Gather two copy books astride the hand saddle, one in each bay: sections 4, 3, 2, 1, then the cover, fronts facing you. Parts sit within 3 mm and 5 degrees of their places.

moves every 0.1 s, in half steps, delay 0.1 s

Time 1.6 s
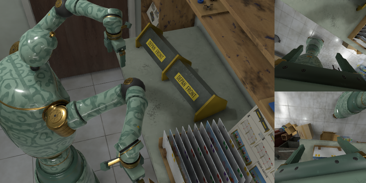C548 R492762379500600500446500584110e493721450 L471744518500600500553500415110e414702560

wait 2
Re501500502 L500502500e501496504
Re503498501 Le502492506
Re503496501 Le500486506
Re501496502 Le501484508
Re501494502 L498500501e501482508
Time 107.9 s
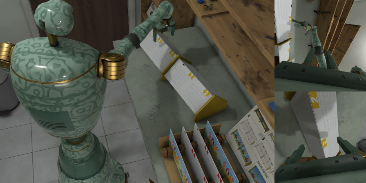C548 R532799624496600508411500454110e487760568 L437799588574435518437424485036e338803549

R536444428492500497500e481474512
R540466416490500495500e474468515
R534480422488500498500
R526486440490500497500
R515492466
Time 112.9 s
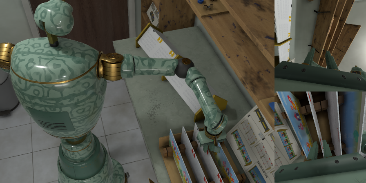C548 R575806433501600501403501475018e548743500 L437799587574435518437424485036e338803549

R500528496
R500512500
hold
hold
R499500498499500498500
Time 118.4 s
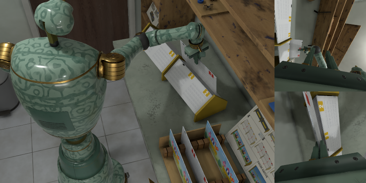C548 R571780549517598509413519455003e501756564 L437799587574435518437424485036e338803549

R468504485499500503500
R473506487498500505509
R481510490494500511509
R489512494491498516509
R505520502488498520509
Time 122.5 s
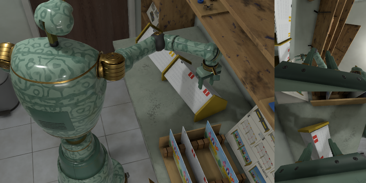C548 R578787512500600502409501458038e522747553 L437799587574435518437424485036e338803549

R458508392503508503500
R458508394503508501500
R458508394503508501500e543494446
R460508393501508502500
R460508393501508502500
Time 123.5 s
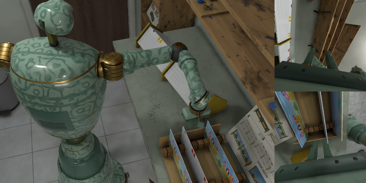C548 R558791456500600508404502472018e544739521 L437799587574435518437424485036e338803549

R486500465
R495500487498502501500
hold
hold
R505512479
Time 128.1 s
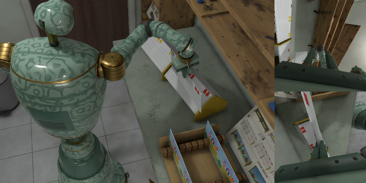C548 R553768517510599513408514464002e509734563 L437799587574435518437424485036e338803549

R493500614503496497500e416518533
R493500614502496495500e420520525
R491500615502496495500e426526518
R491500615502494495500e436526512
R494500616e445524509
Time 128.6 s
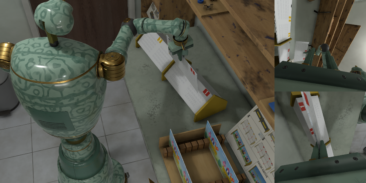C548 R550769548512598515409517462002e486740572 L437799587574435518437424485036e338803549

R495500614503496497500
R493498614502496495500
R493500614502496495500e477532496
R494500616504494494500e486524497
R495498618504494494500
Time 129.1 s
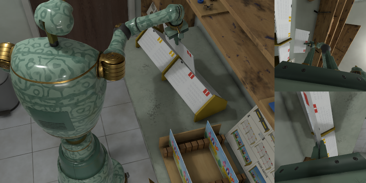C548 R548770579515598516411520458002e476748572 L437799587574435518437424485036e338803549

R493500614504496494500
R494500610505496496500e513514495
R495500590503496497500e514502497
R495498571e518502497
R498500537e514506497
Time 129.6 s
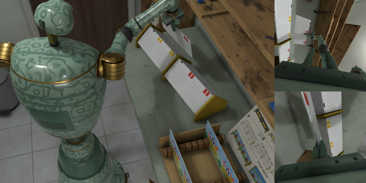C548 R545770606517597518414523455002e478752571 L437799588574435518437424485036e338803549

R503498512e504502499
hold
R501498497502500499500
hold
hold
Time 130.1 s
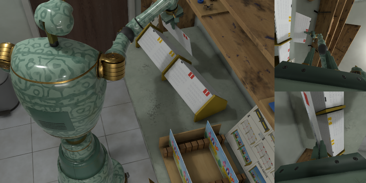C548 R545770609517597519414524455002e480753571 L437799587574435518437424485036e338803549

R488500520500500500509
R476500542
R464502561498498501500
R459504570
R465514559501498502500
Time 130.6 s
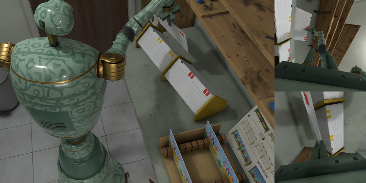C548 R540771619517597518414523455003e480752571 L437799587574435518437424485036e338803549

R473528541
R483538517500500504500
R486542501498500507500
R484534491498500507500
R478520487498500505500
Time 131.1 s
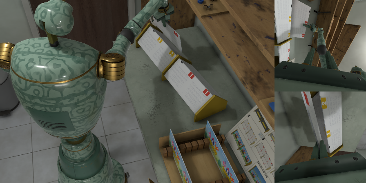C548 R533780626513598517413519454003e480755570 L437799587574435518437424485036e338803549

R473510485
R470504484
R469504482499500503500
R473506485497500503509
R479510489493500509509
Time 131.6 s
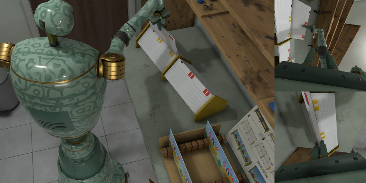C548 R527782622512598517413518454005e473759569 L437799587574435518437424485036e338803549

R487514494489500517509
R506522504489500521509
R520528512487498522509
R527530513491498516509
R524530512497500508509
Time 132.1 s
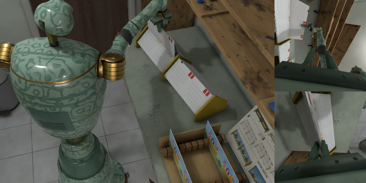C548 R528786623500600510412505453012e477756570 L437799587574435518437424485036e338803549

R521542509501500502509
R516556507499500503509
R511566506497500503509
R508570503497498503509
R507564502499498503509
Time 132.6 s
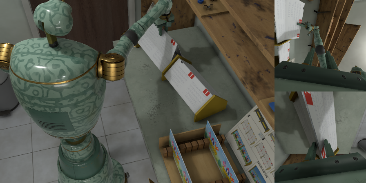C548 R531794625497600508411501454029e486756569 L437799587574435518437424485036e338803549

R504556500499498503509
R504540500500498500509
R502526499500498500509
R500516500500498500509
R500510500500500500509
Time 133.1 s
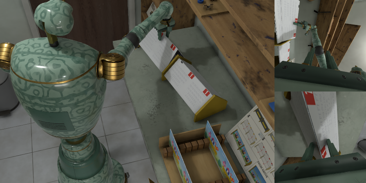C548 R531801625496600508411500454043e486759568 L437799587574435518437424485036e338803549

R500506500500500500509
hold
R502504499500500500509
R502504499500500500540
R502508499500498500540
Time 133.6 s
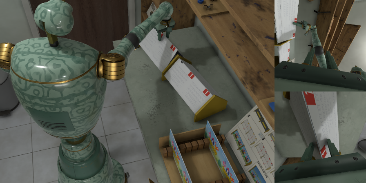C548 R531802625496600508411500454059e486760568 L437799587574435518437424485036e338803549

R499506498500498500536
R500484496500500500500
R503458490
R512438471497500499500
R523432450495500498500
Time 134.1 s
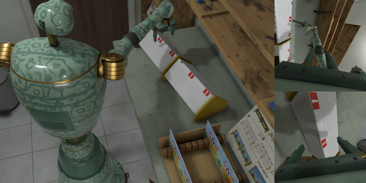C548 R532798623496600508412500453110e486759568 L437799588574435518437424485036e338803549

R534444429492500497500e488478509
R541462417490500495500e481470512
R535478424490500497500e483470511
R527488442490500497500e490478508
R513494467e497490503
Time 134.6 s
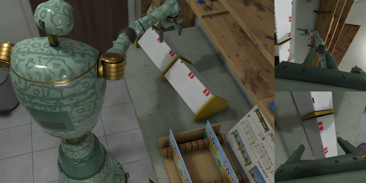C548 R541787606499600503412501453110e482753570 L437799587574435518437424485036e338803549

hold
hold
hold
R509500473500502500460
R516502447500504500460
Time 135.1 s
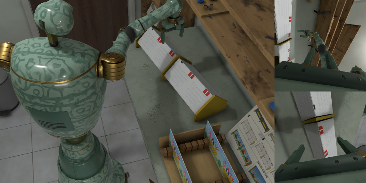C548 R543786603500600500412500453110e482752571 L437799587574435518437424485036e338803549

R520504419500504500460
R524504402498504501460
R527504393498504501460
R528504390498504501486
R528504390498504501500
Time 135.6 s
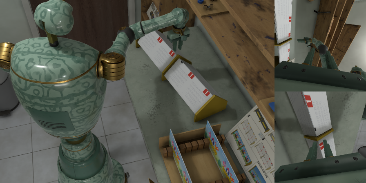C548 R549787580501600501410501456018e481752571 L437799587574435518437424485036e338803549

R528504390498506501500
R528504390498506501500
R528504390498504501500
R528504390498504501500
R527504388500506500500
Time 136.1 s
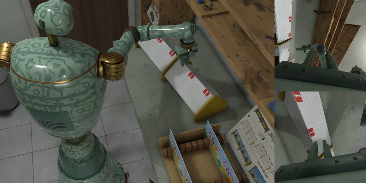C548 R557788551500600501408500460018e489750570 L437799587574435518437424485036e338803549

R528504390500506500500
R529504392498506501500
R529504392
R529504392499504498500
R529504392499506498500
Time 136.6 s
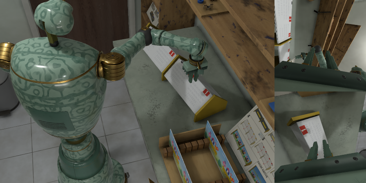C548 R566789523500600500407500464018e506748564 L437799587574435518437424485036e338803549

R529504392
R527504393498504501500
R529504392500506500500
R529504392499506498500
R529502392499504498500
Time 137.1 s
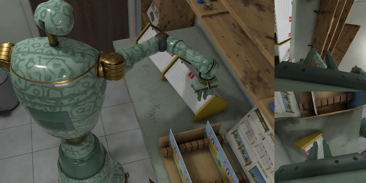C548 R574790494500600501405501469018e525745549 L437799587574435518437424485036e338803549

R529502392497504499500
R529504394499506498500
R529504394499506498500
R528502397
R524502413497504499500
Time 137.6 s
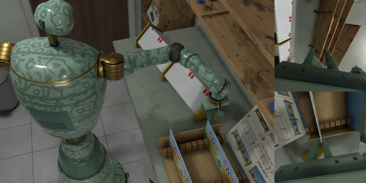C548 R582791466500600501404501473018e541744528 L437799587574435518437424485036e338803549

R518502435
R510500466499502498500
hold
hold
hold
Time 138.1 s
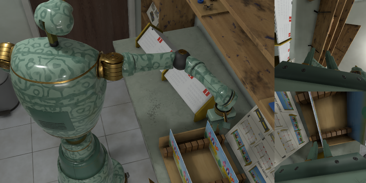C548 R585792454501600500403501475018e546742514 L437799587574435518437424485036e338803549

R505512481
R512528459
R515540440
R517546433499498498500
R514552437
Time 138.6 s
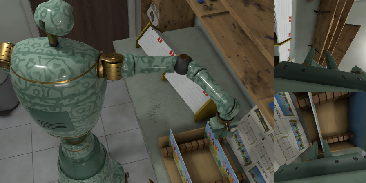C548 R588798445501600500403501475018e547743507 L437799587574435518437424485036e338803549

R512556448
R510554470499500498500
R506548487
R501530497499500498500
hold
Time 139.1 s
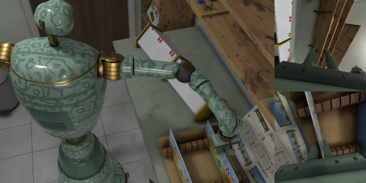C548 R590812436501600501403502474018e548742493 L437799587574435518437424485036e338803549

R500500500
R500500500
hold
R500500500500500500482
hold
hold
